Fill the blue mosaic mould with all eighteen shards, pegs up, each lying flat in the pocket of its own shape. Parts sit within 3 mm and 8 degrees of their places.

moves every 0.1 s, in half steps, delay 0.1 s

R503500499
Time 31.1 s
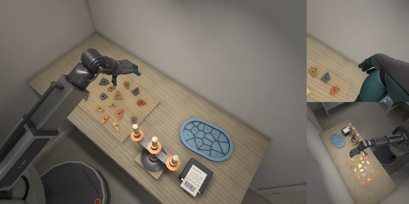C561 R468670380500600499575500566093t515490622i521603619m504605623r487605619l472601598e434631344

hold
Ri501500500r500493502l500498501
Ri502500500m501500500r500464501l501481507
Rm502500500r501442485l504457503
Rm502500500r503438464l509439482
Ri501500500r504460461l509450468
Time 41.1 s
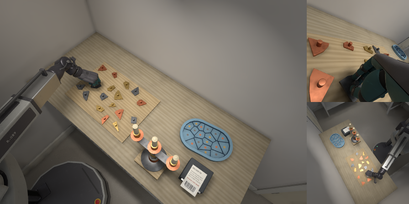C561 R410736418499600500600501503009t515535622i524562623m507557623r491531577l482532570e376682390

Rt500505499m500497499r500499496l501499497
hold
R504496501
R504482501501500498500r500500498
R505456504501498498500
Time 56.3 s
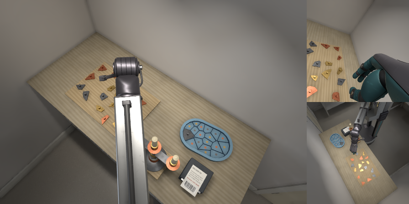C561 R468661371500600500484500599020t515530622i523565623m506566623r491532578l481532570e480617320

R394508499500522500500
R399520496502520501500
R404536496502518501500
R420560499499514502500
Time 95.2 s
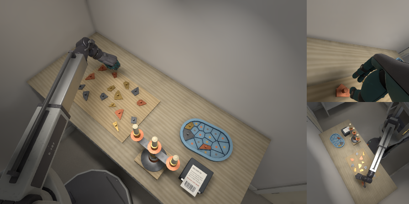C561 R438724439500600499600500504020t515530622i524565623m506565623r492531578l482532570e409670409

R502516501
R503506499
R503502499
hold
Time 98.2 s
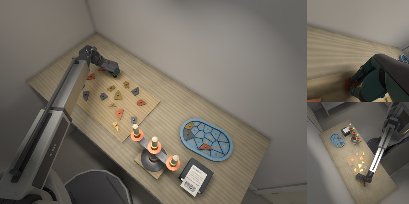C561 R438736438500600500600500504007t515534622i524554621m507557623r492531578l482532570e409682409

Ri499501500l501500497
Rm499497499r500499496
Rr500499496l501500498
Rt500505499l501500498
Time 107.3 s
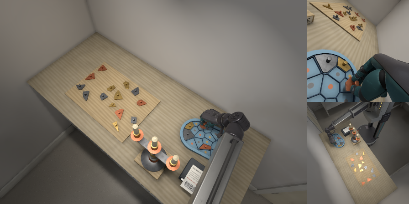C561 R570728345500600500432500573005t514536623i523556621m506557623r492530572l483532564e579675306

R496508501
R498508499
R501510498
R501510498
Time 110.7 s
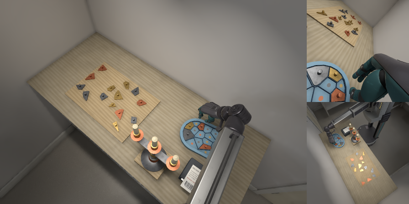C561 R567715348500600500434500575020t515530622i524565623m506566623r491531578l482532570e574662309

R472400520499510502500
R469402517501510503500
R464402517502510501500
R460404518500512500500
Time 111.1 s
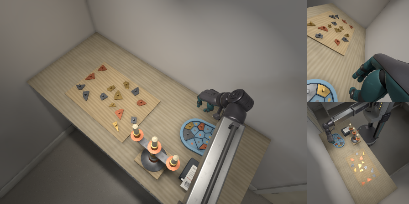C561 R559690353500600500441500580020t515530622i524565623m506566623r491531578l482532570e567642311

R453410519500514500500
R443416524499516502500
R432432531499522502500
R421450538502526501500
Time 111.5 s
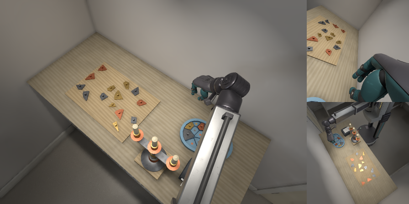C561 R550672357500600500448500585020t515530622i524565623m506566623r491531578l482532570e555625314

R415466542502530501500
R410480545502532501500
R404490543500534500500
R402494538500534500500
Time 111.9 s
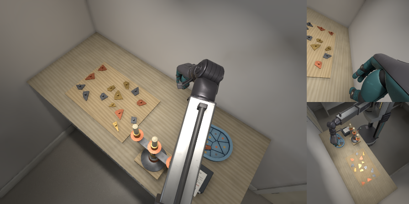C561 R529662367500600500470500595020t515530622i524565623m506566623r491531578l482532570e534618319

R402498531502534501500
R400500524502536501500
R399502515502536501500
R397502508502536501500
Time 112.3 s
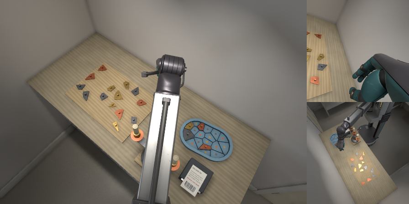C561 R506662374500600499497501600020t515530622i524565623m506566623r491531578l482532570e508618323

R400506501500536500500
R402514495500536500500
R405530492500534500500
R410546492500532500500
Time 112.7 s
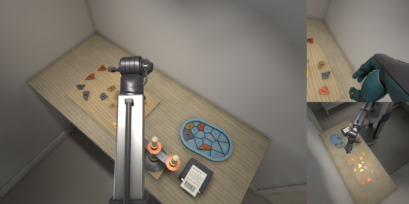C561 R484664375500600500525500597020t515530622i524565623m506566623r491531578l482532570e482619322

R424564492500528500500
R438580495499522502500
R452592498499516502500
R463596497500514500500
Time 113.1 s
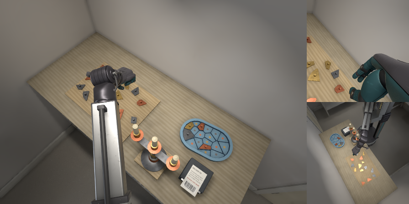C561 R466678373500600500545500589020t515530622i524565623m506566623r491531578l482532570e461631322

R468598495500512500500
R470600494500510500500
R472600490500510500500
R473600486499510502500
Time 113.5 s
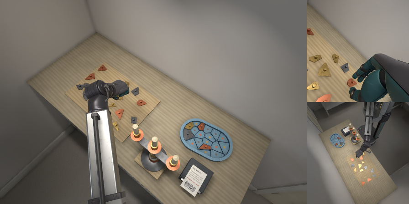C561 R457700372501600500553500585020t515530622i524565623m506566623r491531578l482532570e452650322

R477596486499508502500
R485592488500508500500
R492570493
R497542497
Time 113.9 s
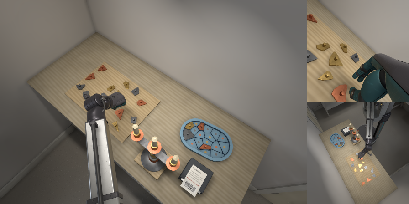C561 R452722369500600500559500580020t515530622i524565623m506566623r491531578l482532570e446669320

R501520498
R503508499
R503504499
hold
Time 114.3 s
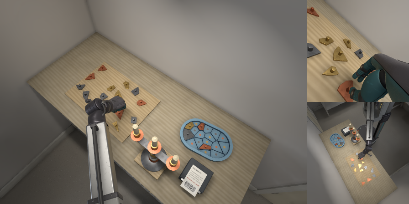C561 R451728369500600500560500580020t515530622i524565623m506566623r491531578l482532570e445675320

hold
R503506497
R505516493
R504526495
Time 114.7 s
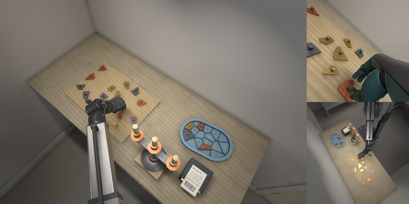C561 R451729368500600500560500580020t515530622i524565623m506566623r491531578l482532570e445676320

R503528497
R503524499
R503518499
hold
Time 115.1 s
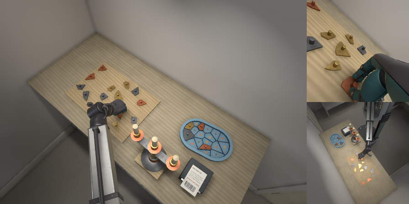C561 R452735367500600500560500580020t515530622i524565623m506566623r491531578l482532570e445681319

hold
Rt500501500i500496499m500498500
Rt500504500i500493499m500495500
Rm500495500
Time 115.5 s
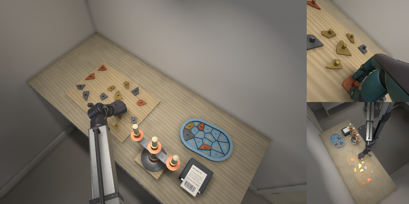C561 R452736367500600500560500580018t515530622i523563623m506565623r491531578l482532570e445682319

Rt500504500i500498500m500495500
Rt500504500i500498500m500495500
Rt500504500i500496499m500495500
Rt500504500m500495500
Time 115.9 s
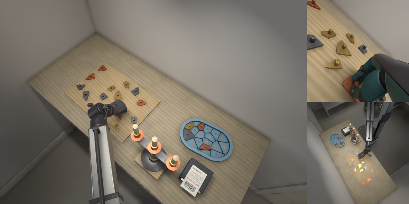C561 R452736367500600500560500580009t515535622i524558622m506558623r491531578l482532570e445682319

Rt500499500i500496499m500500499
Rm500500499
Rt500505498i500499500m500496498r500500498l501500499
Ri500501500r500499497l501500497
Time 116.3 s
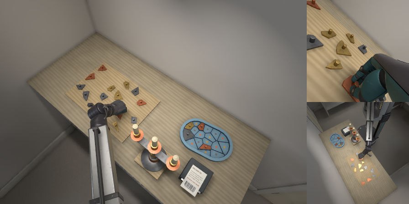C561 R452736367500600500560500580007t515534622i524555621m506558623r491531578l482532570e445682319

Rr500499496l501499497
Rm500497499r500499496l501499497
Ri499499500r500499496
Rl501500498
hold
R504486501
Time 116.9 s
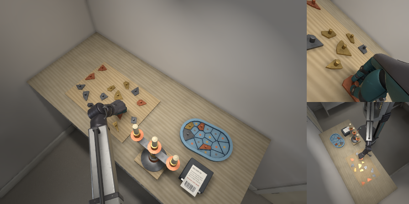C561 R452736367500600500560500580006t515535622i523555621m506557623r492530573l482531566e445682319

R504466501499500502500
R506440500
R512416502
R524404504500498500500
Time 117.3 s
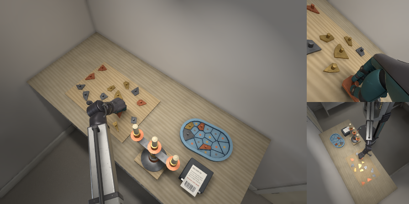C561 R452729368500600500560500580006t515535622i523555621m506557623r492530573l483531565e446675319

R534400506
R538400505500498500500
R541402504500496500500
R540402499500496500500
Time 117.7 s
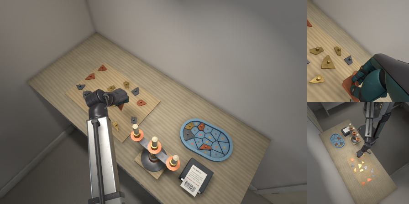C561 R458707369500600500559500581006t515535622i523555621m506557623r492530573l483531565e452657320

R542404496500496500500
R545404493
R548406489500496500500
R556410486500496500500
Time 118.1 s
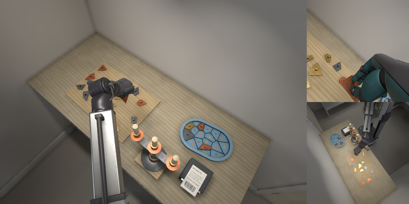C561 R467686368499600500556500583006t515535622i523555621m506557623r492530573l483531565e460638319

R563418484500496500500
R576432484500494500500
R586446484500492500500
R597462483500492500500
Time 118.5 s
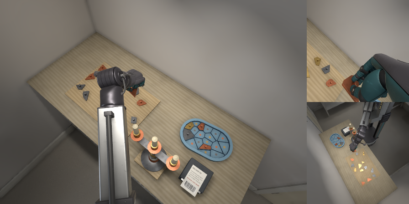C561 R480668365499600500553500585006t515535622i523555621m506557623r492530573l483531565e472623315

R602476481500492500500
R603486479501490498500
R603494477501490498500
R605498473500490500500
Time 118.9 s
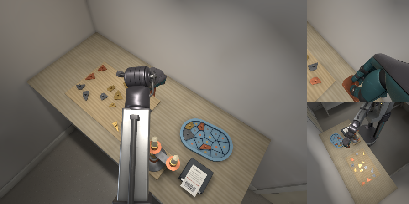C561 R499662362499600500547500588006t515535622i523555621m506557623r492530573l483531565e492618310

R602498468500490500500
R602498464500492500500
R599498461500492500500
R598498456500490500500
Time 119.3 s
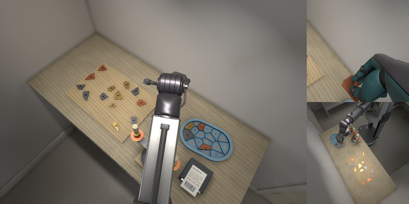C561 R524661355499600500540500592006t515535622i523555621m506557623r492530573l483531565e513618304

R596500451501490498500
R593502448499490497500
R591504445498490499500
R588512442500490500500
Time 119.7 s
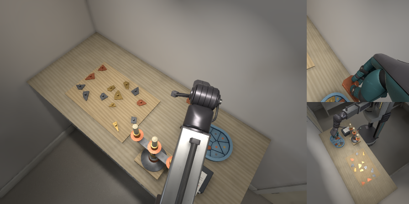C561 R545661344500600500532500595006t515535622i523555621m506557623r492530573l483531565e532618294

R586522441500490500500
R580538448500492500500
R573556456498492499500
R563572465498492499500
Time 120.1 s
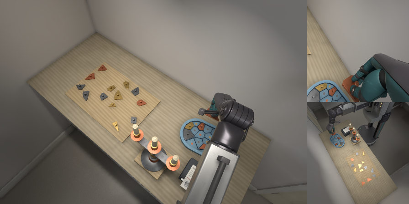C561 R564667332500600501525499597006t515535622i523555621m506557623r492530573l483531565e549623283

R554582472500494500500
R546590478500496500500
R539596480
R534596480500498500500
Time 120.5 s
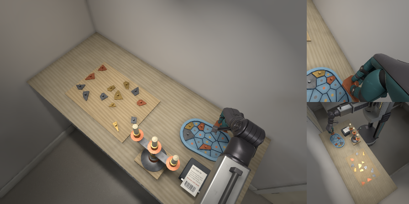C561 R576685326500600500520500598006t515535622i523555621m506557623r492530573l483531565e561638278

R531596479500496500500
R528596474500496500500
R525594473500496500500
R519594475
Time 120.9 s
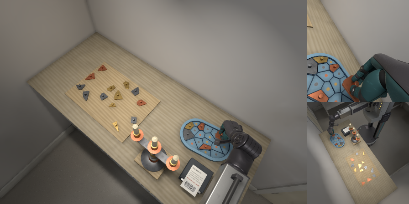C561 R582704322499600500518500598006t515535622i523555621m506557623r492530573l483531565e567656274

R513586481
R508562488
R505538493
R503518497
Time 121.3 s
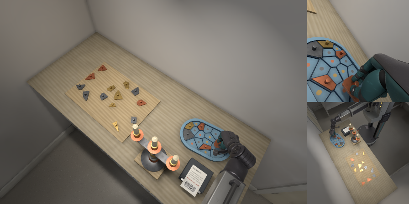C561 R585725318499600500516500599006t515535622i523555621m506557623r492530573l483531565e569672270

R503506499
R502502501500498500500
R500500500
hold
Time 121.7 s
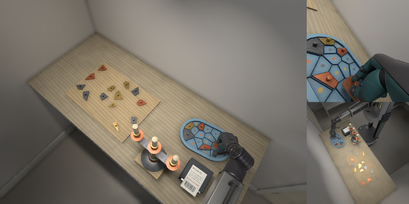C561 R585727317500600500516500599006t515535622i523555621m506557623r492530573l483531565e570674270

hold
R503500499
R503504499500498500500
R503508499500496500500
R500510500500496500500
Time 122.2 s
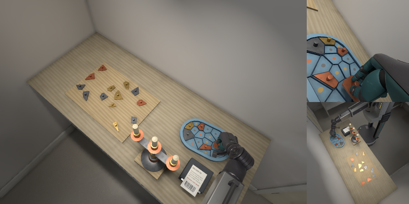C561 R585728317500600500515500599006t515535622i523555621m506557623r492530573l483531565e570674270

R500510500500496500500
R503512499
R503512499
R503510499
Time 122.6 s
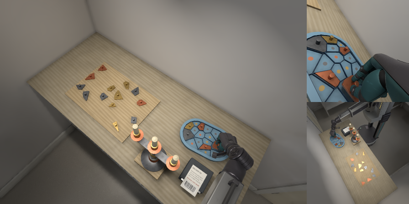C561 R585730317500600500512500599006t515535622i523555621m506557623r492530573l483531565e570677270

R503510499
R503510499
R502510501
R500512500
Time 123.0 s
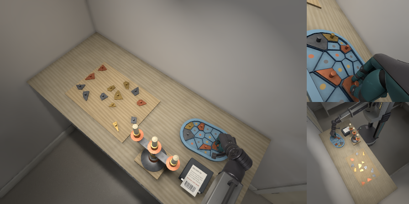C561 R585732317500600500512500599006t515535622i523555621m506557623r492530573l483531565e570679270

R501510498
R503506499
hold
hold
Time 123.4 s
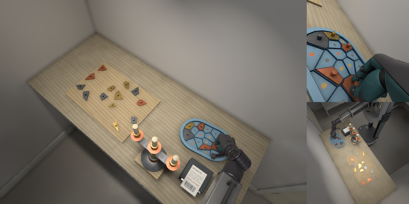C561 R585735317500600500512500599006t515535622i523555621m506557623r492530573l483531565e570680270

Rt499504499i500499500r500500498
Rt499503499m500498499r500500499
Rt500501500m500499500
Rt501500500i500501500m500501500r500500501
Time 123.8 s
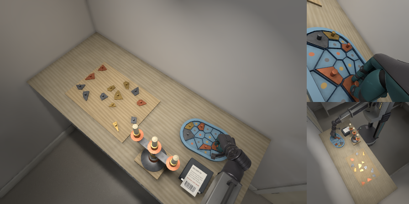C561 R585735317500600500512500599006t515535622i523555621m506557623r492530572l483531565e571680270

Rt500499500
Rm500501500
Rt500499500i500502501m500501500
Rt500497500i500503501m500503500r500500499
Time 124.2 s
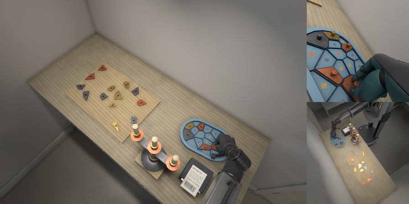C561 R585735317500600500512500599009t515534622i523556622m506558623r492530573l483531565e570680270

Rt500495499i500508501m500507499r500500501l500500502
Rt500496500r500501502
Rt500498500r500501503l500500502
Rm500501500l500501502
